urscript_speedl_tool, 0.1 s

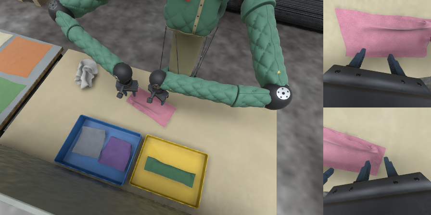R -160 784 421, 0 100 0, -100 0 4, 39. L 7 781 387, 0 100 0, -73 0 68, 64. Base. Camera 847, 3 92 40, 100 -4 0

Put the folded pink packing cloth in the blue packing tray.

speedl(in_tool([-0.022, 0.002, -0.004, 0.01, 0.00, 0.27]), a=5) # right
rq_move(164) # right
speedl(in_tool([-0.040, 0.028, 0.009, 0.01, 0.01, -0.45]), a=5) # left
rq_move(106) # left
set_base([0.000, 0.000, 0.00])
